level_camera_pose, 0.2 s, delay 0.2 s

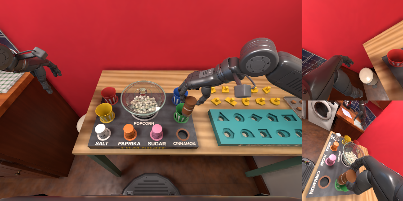R 147 368 292, 0 100 0, -92 0 39, 34, tips 16 21 124, 24 71 126, 6 70 125, -10 43 56, -22 41 51. L -399 363 384, 0 100 0, 17 0 -99, 86, tips 15 3 125, 24 -98 125, 6 -97 125, -10 -40 66, -21 -39 59. Base. Head 0 52. Camera 1471, 0 79 62, 100 0 0
R537592323500600500408500539034t500500500i500500500m500500500r500500500l500500500 L400591346500600500517500401086t500500500i500500500m500500500r500500500l500500500 B500500500 E500500

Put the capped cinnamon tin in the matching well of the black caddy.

R537592323500600500408500539019t503525493i498485496m500489496 L400591346500600500517500401085 B483500500
